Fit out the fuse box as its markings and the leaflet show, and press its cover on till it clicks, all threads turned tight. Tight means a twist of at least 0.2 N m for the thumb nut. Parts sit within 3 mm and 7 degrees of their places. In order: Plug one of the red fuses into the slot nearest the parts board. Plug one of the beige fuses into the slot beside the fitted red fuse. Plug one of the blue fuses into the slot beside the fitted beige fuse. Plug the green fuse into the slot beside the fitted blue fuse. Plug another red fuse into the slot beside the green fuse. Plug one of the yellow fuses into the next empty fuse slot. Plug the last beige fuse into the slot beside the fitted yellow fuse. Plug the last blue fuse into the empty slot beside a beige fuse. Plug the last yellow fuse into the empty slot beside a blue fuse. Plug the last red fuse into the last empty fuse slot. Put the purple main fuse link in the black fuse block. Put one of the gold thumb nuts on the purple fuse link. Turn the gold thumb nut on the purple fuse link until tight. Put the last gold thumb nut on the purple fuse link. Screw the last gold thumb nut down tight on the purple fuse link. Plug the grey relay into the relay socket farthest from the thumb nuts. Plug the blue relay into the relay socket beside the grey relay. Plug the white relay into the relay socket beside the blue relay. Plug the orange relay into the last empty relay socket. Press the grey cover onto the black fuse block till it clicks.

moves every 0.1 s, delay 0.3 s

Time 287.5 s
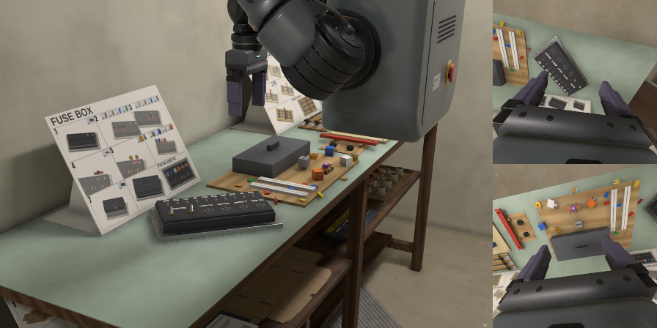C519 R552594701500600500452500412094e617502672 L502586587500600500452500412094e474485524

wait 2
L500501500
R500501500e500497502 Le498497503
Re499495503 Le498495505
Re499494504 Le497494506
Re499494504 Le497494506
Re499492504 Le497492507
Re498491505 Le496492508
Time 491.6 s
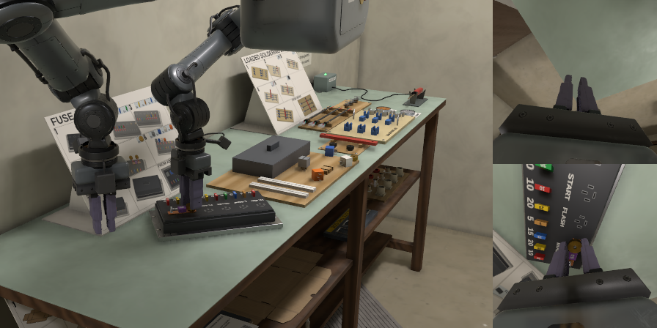C519 R470647598500600500566500425025e491555665 L437627521500600500591500541014e426517459

hold
R500500500500514500500e498498500
R500500500500527500500e496496500
R500500500500520500500
R500500500500508500500
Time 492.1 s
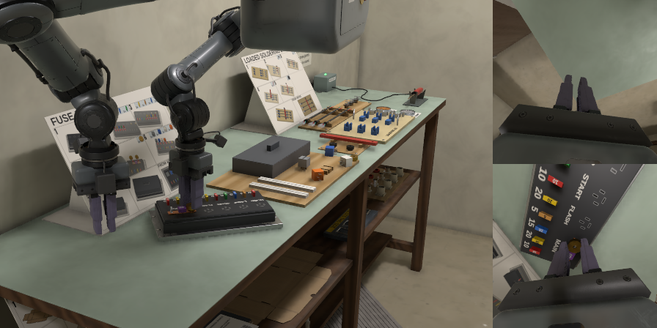C519 R470647598500600500578500437024e492555665 L437627521500600500591500541014e426517459

hold
hold
R500500500500510500500
R500500500500518500500
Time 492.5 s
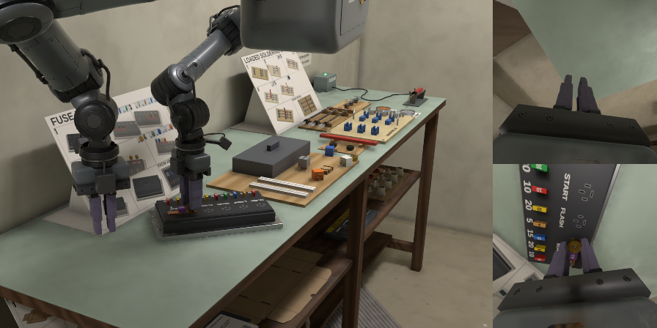C519 R470647598500600500561500421025e491555665 L437627521500600500591500541014e426517459

R500500500500513500500
hold
hold
R500500500500510500500e498498500
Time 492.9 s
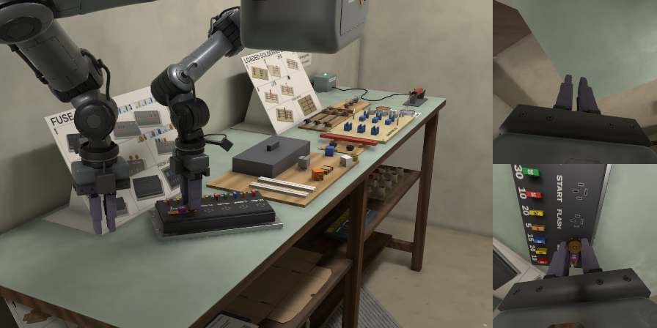C519 R470647598500600500548500412025e492556665 L437627521500600500591500541014e426517459

R500500500500517500500e494494501
R500500500500512500500
hold
R500500499500501500500
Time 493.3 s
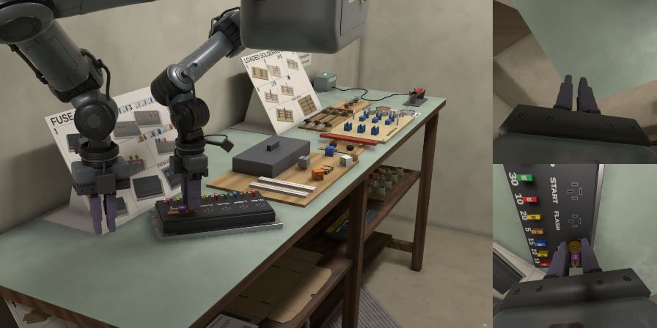C519 R470647598500600500541500409025e492556665 L437627521500600500591500541014e426517459

hold
hold
hold
hold
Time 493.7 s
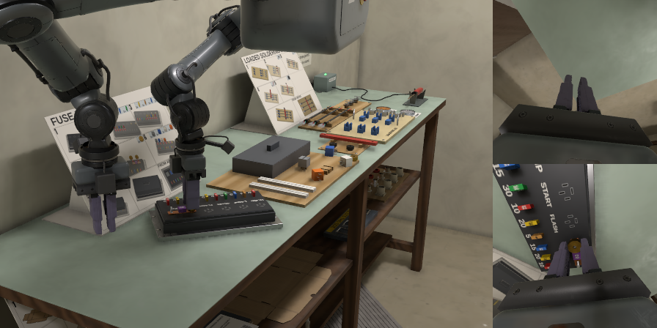C519 R470647598500600500531500405024e491555665 L437627521500600500591500541014e426517459

R500500500500499500510
hold
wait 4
R500500500500488500500
R500500500500468500500e492490500
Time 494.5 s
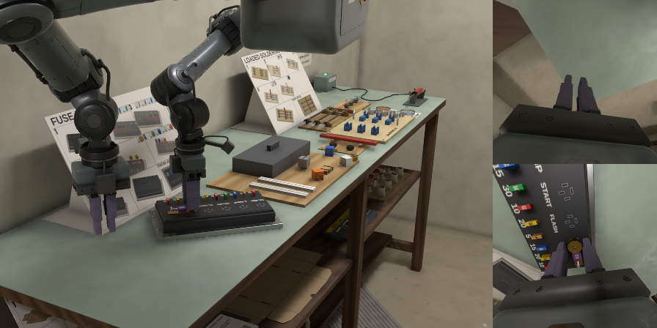C519 R470647598500600500531500405034e491555665 L437627521500600500591500541014e426517459

R500500500500454500500
R499499500500449500500
R501500500500448500500e487486499
R500500500500448500500
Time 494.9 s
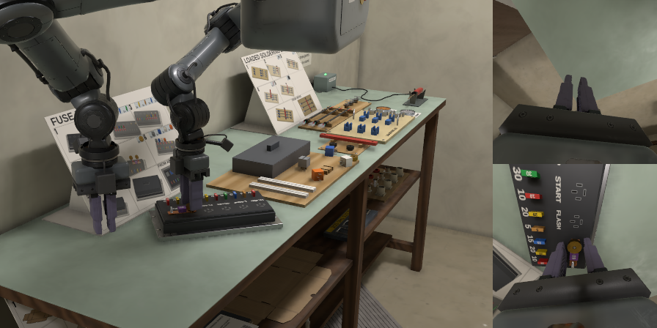C519 R470647598500600500559500420034e489553665 L437627521500600500591500541014e426517459

R500500500500449500500
R500500500500449500500
R500500500500460500466
R500500501500481500500
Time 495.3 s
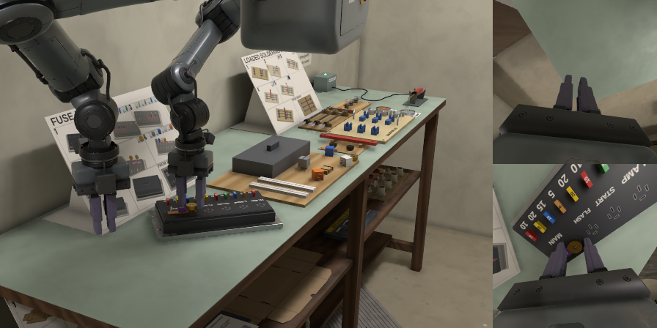C519 R470647597500600500600500495034e483546664 L437627521500600500591500541014e426517459

hold
hold
R500500499500500500500
hold
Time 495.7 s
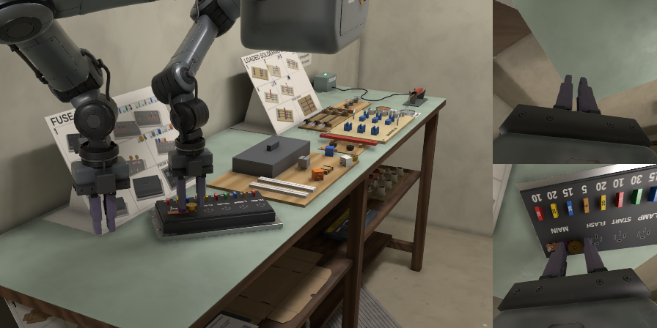C519 R470647598500600500595500531034e481543663 L437627521500600500591500541014e426517459

hold
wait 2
R500500499500516500500e501501500
R500500499500533500500
R499500500500539500500
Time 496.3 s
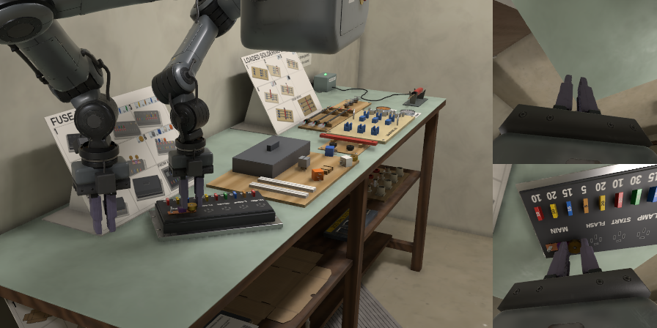C519 R470647598500600500595500531024e481543663 L437627521500600500591500541014e426517459

R499500501500539500500
R500500501500530500500
R500500500500519500500
R500500500500514500500
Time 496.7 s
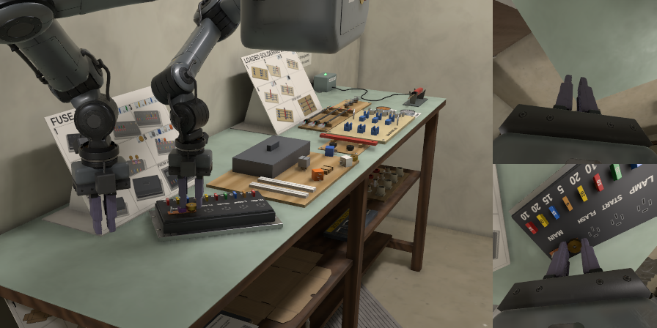C519 R470647597500600500599500486025e483546663 L437627521500600500591500541014e426517459

R500500500500513500500
R500500500500513500500
R500500500500515500500e501501500
R500500500500524500500
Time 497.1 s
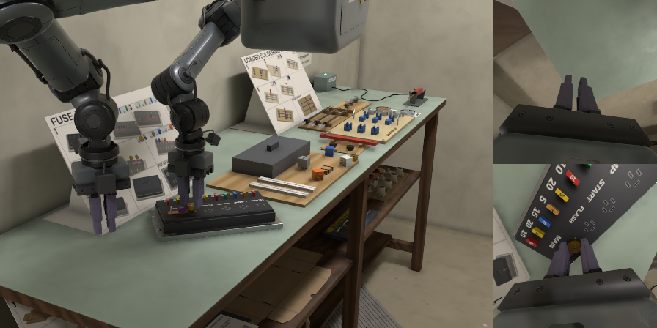C519 R470647597500600500590500457024e486549664 L437627521500600500591500541014e426517459

R500500500500532500500
R500500500500528500500
R500500500500519500500
R500500500500515500500
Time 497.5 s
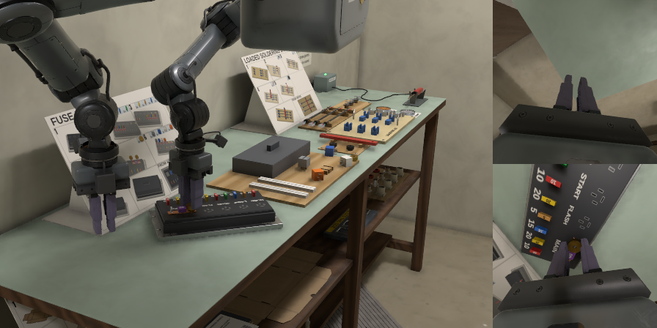C519 R470647597500600500573500432025e487550664 L437627521500600500591500541014e426517459

R500500500500514500500
R500500500500513500500
R500500500500515500500
R500500500500524500500e504504500
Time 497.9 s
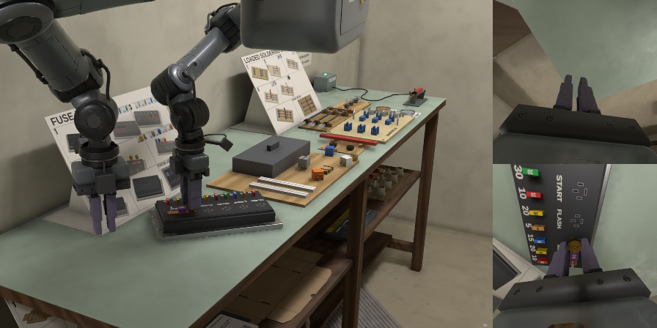C519 R470647598500600500550500414025e490553665 L437627521500600500591500541014e426517459

R500500500500531500500
R500500499500522500500
hold
hold
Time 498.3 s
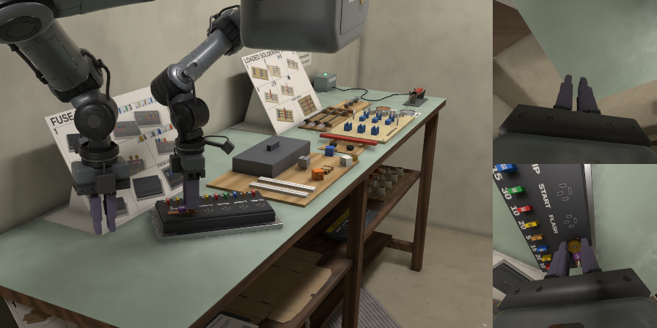C519 R470647598500600500516500401024e492555664 L437627521500600500591500541014e426517459

hold
R500500499499516500500
R500500499499528501500
R501500499500520500500
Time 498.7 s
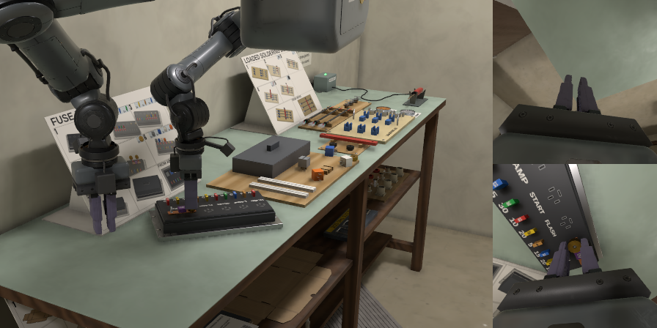C519 R470647598500600500509500400024e492556664 L437627521500600500591500541014e426517459

hold
R500500499500502500500
hold
hold
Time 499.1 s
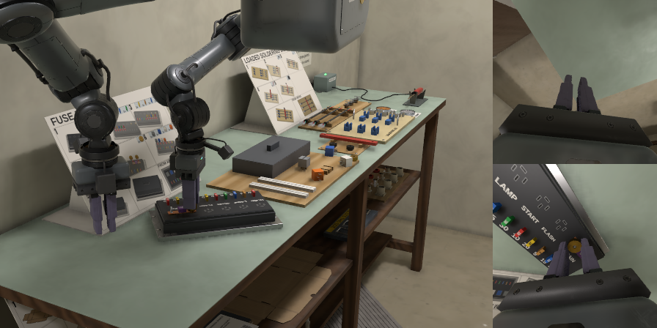C519 R470647598500600500484500401025e494558664 L437627521500600500591500541014e426517459

R500500499499510500500e500500501
R500500499499518500500
R500500499500513500500
hold
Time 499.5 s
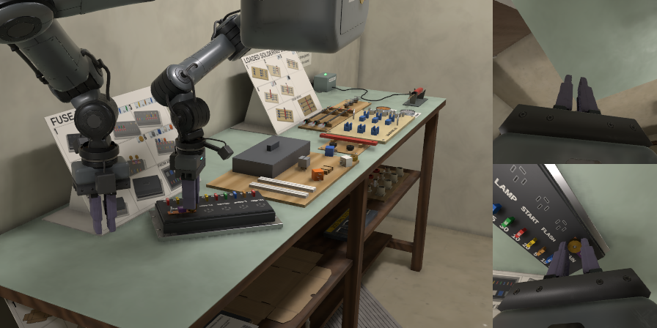C519 R470647598499600500481500402025e494558664 L437627521500600500591500541014e426517459

R500501499
hold
R500501499499502500500
R500501499499510500500
R500500499499516500500e512512498
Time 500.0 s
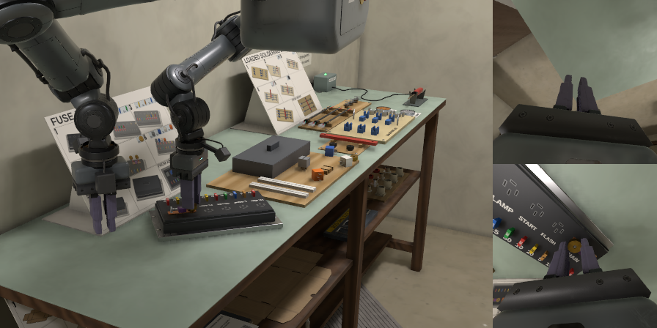C519 R470647598499600501466500406025e495558664 L437627521500600500591500541014e426517459

R500500499500512500500
hold
hold
R500501499499499500510
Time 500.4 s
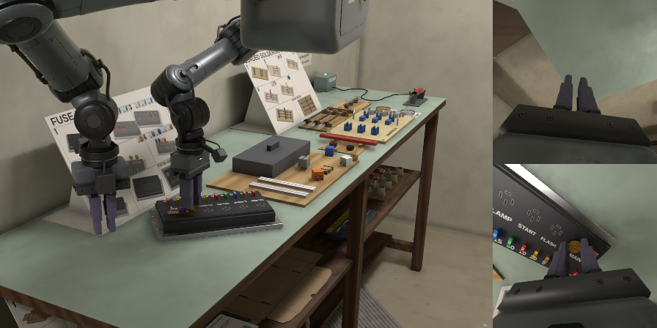C519 R470647598499600500451500413024e498562664 L437627521500600500591500541014e426517459

hold
hold
hold
R500500500500500500500
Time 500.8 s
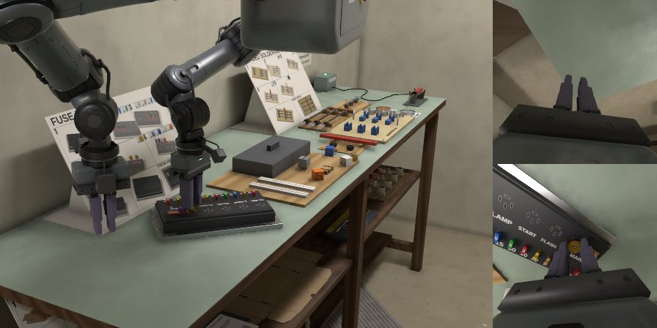C519 R470647598499600500450500413024e498562664 L437627521500600500591500541014e426517459

hold
R499500500500496500500
R500500500500478500500e491490502
R500500500500459500500e485484503
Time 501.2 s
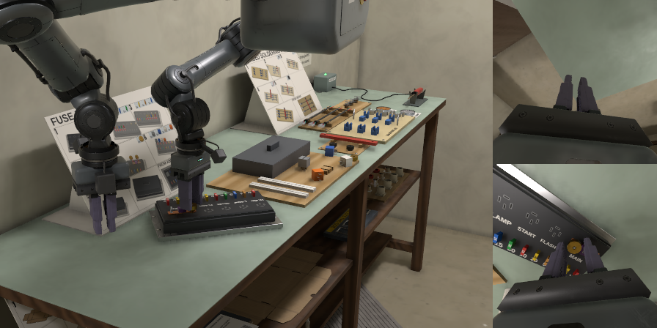C519 R470647598499600500450500413034e498562664 L437627521500600500591500541014e426517459

R499499500500450500500
R500500500500448500500
R501500500501448500500e488487501
R501500500501449500500
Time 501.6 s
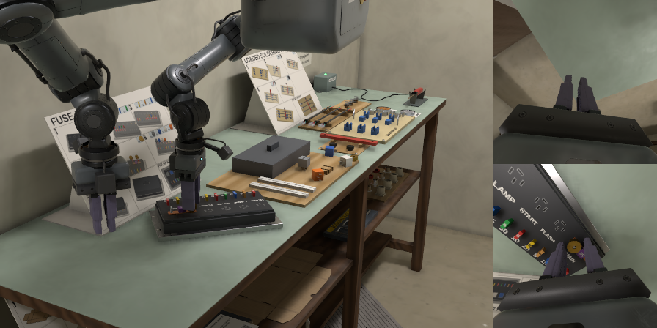C519 R470647598499600500490500400034e494558664 L437627521500600500591500541014e426517459

R500500500500449500500
R500500500500452500467e489488500
R500499500500470500500
hold
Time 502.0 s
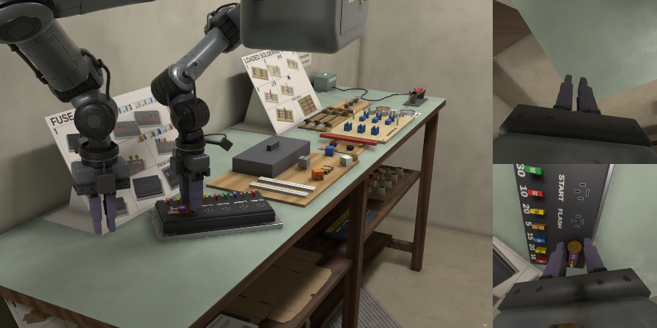C519 R470647597500600500564500423034e489553664 L437627521500600500591500541014e426517459

R500500500500499500500
hold
hold
hold
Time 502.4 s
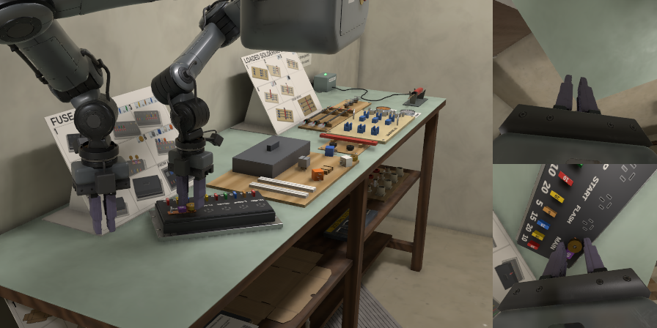C519 R470647597500600500587500451030e486549664 L437627521500600500591500541014e426517459

hold
R500501500500517500500
R500501500500534500500
R500500500500542500500
R500500500500491500500
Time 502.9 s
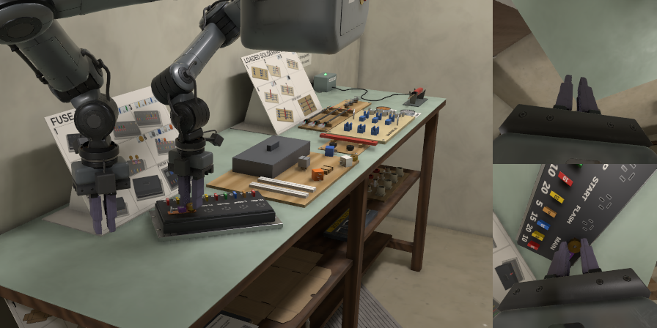C519 R470647597500600500585500448024e486550664 L437627521500600500591500541014e426517459

hold
hold
hold
hold
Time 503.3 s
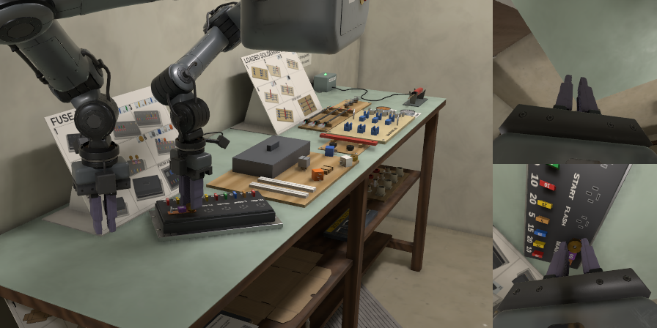C519 R470647598500600500577500436025e489552665 L437627521500600500591500541014e426517459

R500500500500515500500e501501500
R500500500500527500500
R500500500500520500500
R500500500500508500500
hold
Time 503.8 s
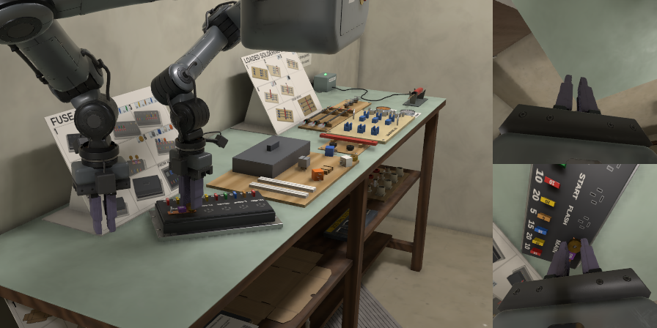C519 R470647597500600500572500431025e488552665 L437627521500600500591500541014e426517459

hold
R501500500500510500500
R501500500500518500500
R500500499500513500500
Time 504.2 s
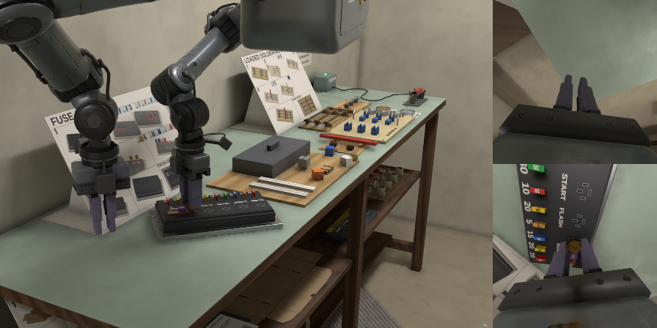C519 R470647597500600500559500419025e489553665 L437627521500600500591500541014e426517459

R500500499
hold
hold
hold
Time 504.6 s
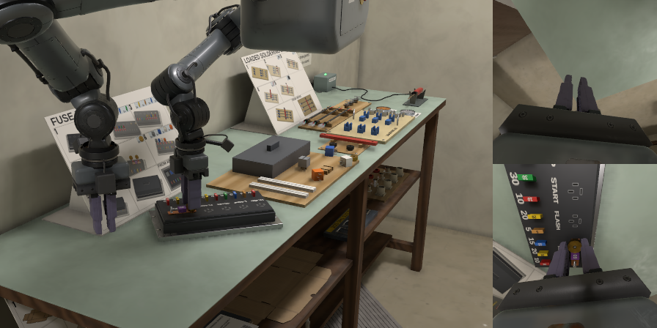C519 R470647598500600500544500410025e491554664 L437627521500600500591500541014e426517459

hold
hold
R500500498
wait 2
R500500498500509500500
R500500498500517500500
R501500499499513500500
R501500499499505500500
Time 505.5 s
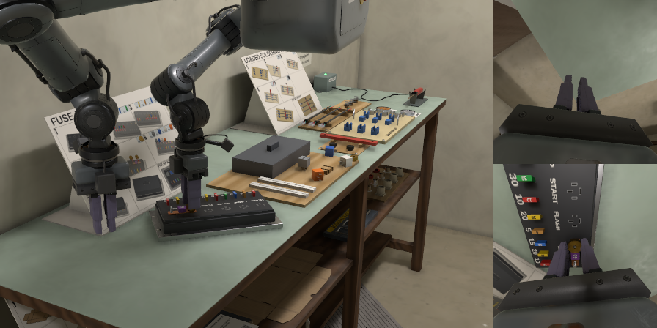C519 R470647598500600501539501408025e491555664 L437627521500600500591500541014e426517459

hold
hold
R501500499500500500510
hold
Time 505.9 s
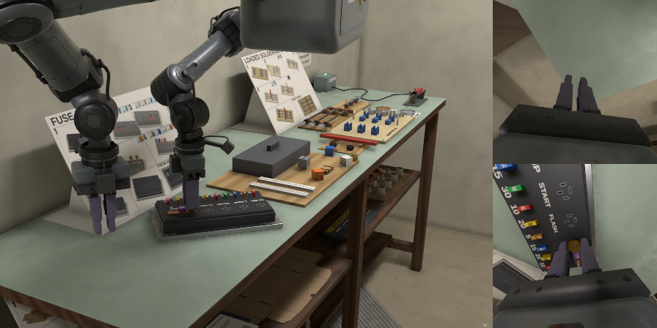C519 R470647598499600500528500404024e492556664 L437627521500600500591500541014e426517459

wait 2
R501500499
hold
R500500500500496500500
R500500500500478500500e493493500
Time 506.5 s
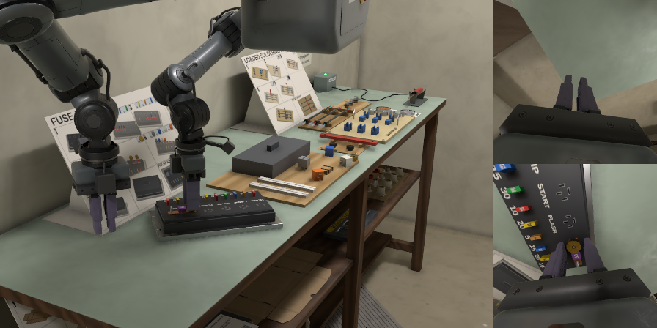C519 R470647597499600500528500404034e492556664 L437627521500600500591500541014e426517459

R500500500500459500500
R499500501500450500500
R500500500501448500500
R500500500501449500500e486485497
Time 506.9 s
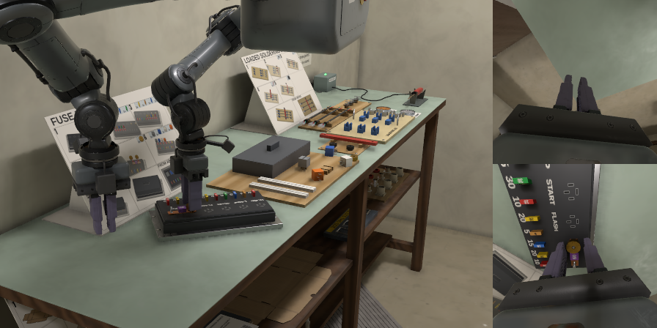C519 R471647597499600500549500413034e491555664 L437627521500600500591500541014e426517459

R500500500500449499500
R499500501500448500500
R500500500500452500466
R500499500501470500500
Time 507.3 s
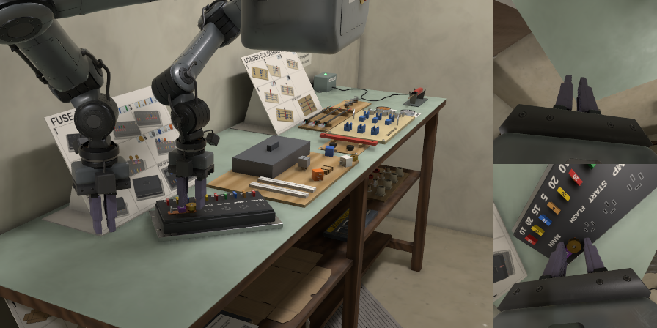C519 R470647597500600500596501473034e485549664 L437627521500600500591500541014e426517459

hold
R500500500500499500500
hold
hold
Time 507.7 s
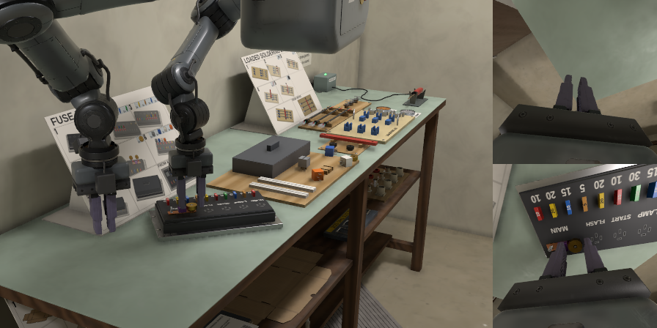C519 R470647597500600501596500529034e481544663 L437627521500600500591500541014e426517459

hold
hold
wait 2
R499500500500516500500e502502501
R499500500500533500500
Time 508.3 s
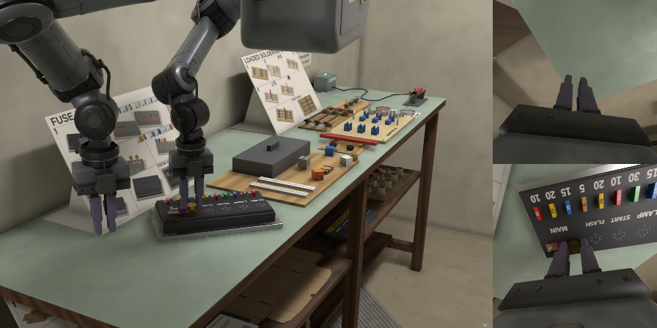C519 R471647597500600501596500528024e481544663 L437627521500600500591500541014e426517459

R499500499499540501500
R499500499499539501500
R500500500500529500500
R500500500500519500500
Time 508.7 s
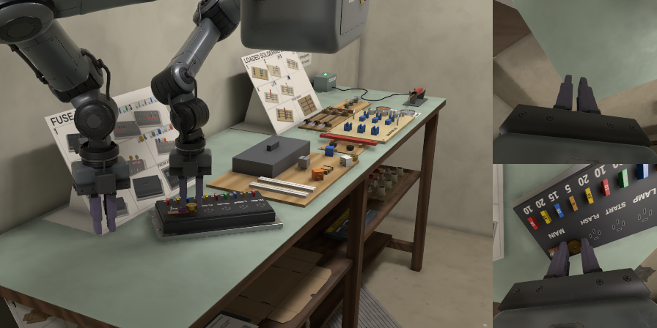C519 R471647597500600501600500498025e483546663 L437627521500600500591500541014e426517459

R500500500500514500500e501502500
R501500500500513500500
R501500500500513500500
R501500500500514500500
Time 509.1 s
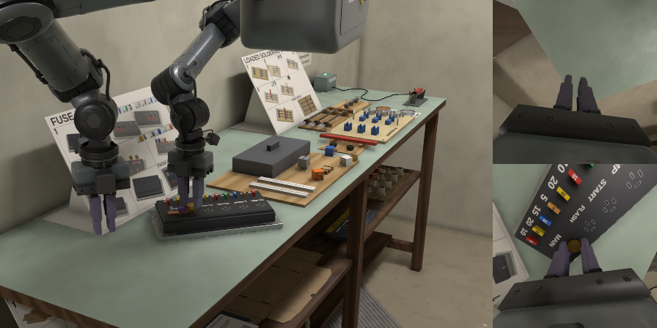C519 R470646597500600500590500457024e486550664 L437627521500600500591500541014e426517459

R501500500500524500500
R501501500499533500500
R500500500500498500500
hold
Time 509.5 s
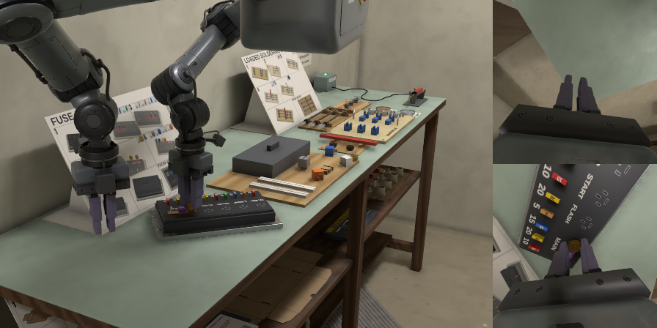C519 R470646597499600500576501435025e488552664 L437627521500600500591500541014e426517459

R500500499
hold
hold
R500500499500515500500
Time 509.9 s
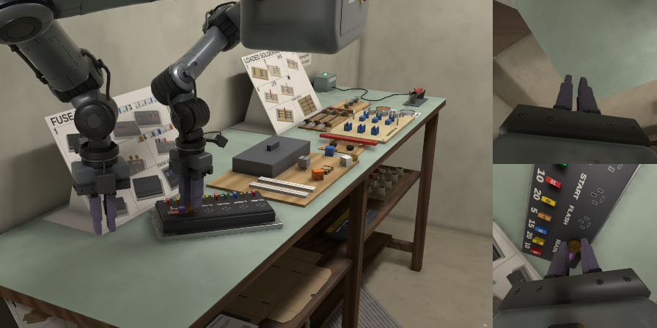C519 R470646597499600501577501436024e488552664 L437627521500600500591500541014e426517459

R500500499500527500500
R500500500500520500500
R501500500500508500500
hold
hold
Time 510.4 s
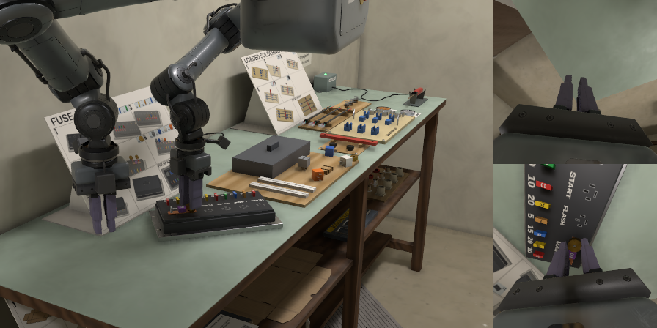C519 R470646597499600501563501423025e489554664 L437627521500600500591500541014e426517459

R501500500499510500500e500499501
R501500500499518500500
R501500499500513500500
hold
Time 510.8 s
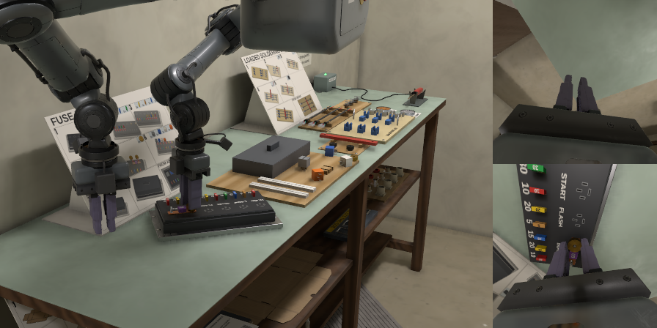C519 R470646597499600501557501418025e490554664 L437627521500600500591500541014e426517459

hold
R500500499499509500500
R500500499499517500500e501500500
R501500499500513500500
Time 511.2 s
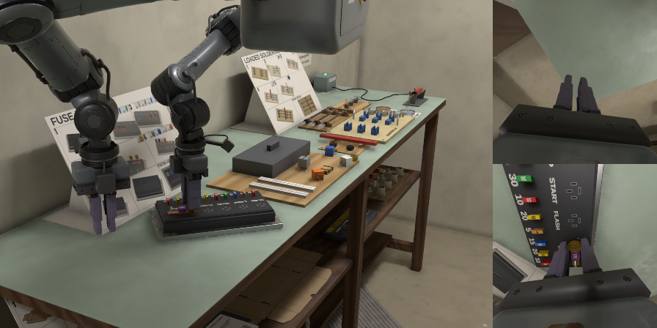C519 R470646598499600501543501410025e490554664 L437627521500600500591500541014e426517459

hold
hold
R501500499500499500510
hold
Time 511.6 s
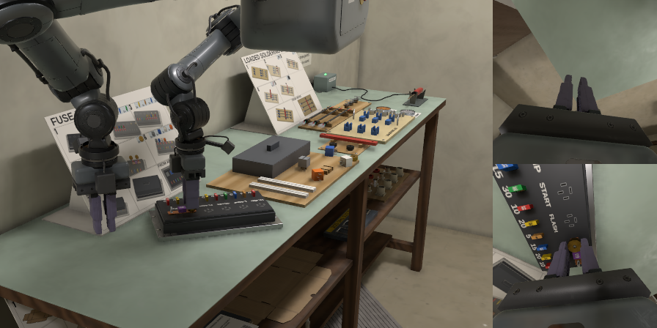C519 R470646598499600501528501404024e491555664 L437627521500600500591500541014e426517459

hold
hold
R500500500500496500500
R500500500500478500500
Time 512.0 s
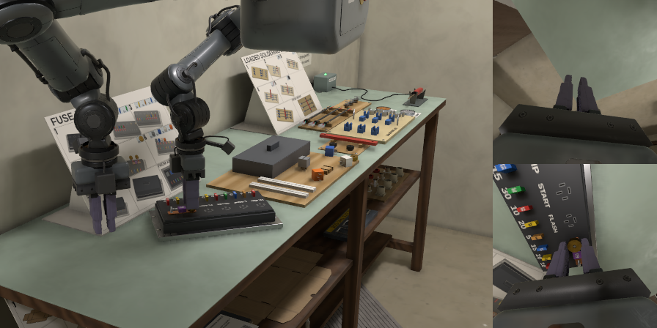C519 R470646597499600501527501404033e491555664 L437627521500600500591500541014e426517459

R500500500500459500500e490489500
R499500500501450500500
R499500501501448499500
R500500500501449499500e488486498
